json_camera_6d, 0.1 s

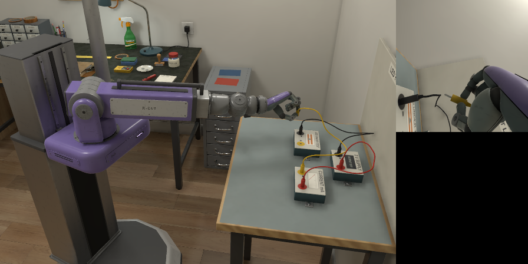R 364 -65 1334, 82 58 0, 57 -81 17, 0, tips 18 37 104, 20 57 104, 7 33 70, -8 29 64, -17 31 57. Base. Camera 800, -3 -85 -53
{"arm": {"position": [0.364, -0.065, 1.334], "rotation": [-0.093, 0.140, 0.986, 0.568, -0.806, 0.168], "gripper": 0.000, "thumb": [0.018, 0.037, 0.104], "index": [0.020, 0.057, 0.104], "middle": [0.007, 0.033, 0.070], "ring": [-0.008, 0.029, 0.064], "little": [-0.017, 0.031, 0.057]}, "base": [0.000, 0.000, 0.000]}

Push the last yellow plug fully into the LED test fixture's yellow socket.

{"arm": {"position": [0.370, -0.060, 1.313], "rotation": [-0.114, 0.343, 0.932, 0.468, -0.809, 0.355], "gripper": 0.000, "thumb": [0.019, 0.046, 0.098], "index": [0.021, 0.049, 0.099], "middle": [0.007, 0.033, 0.070], "ring": [-0.008, 0.030, 0.063], "little": [-0.016, 0.031, 0.057]}, "base": [0.000, 0.000, 0.000]}
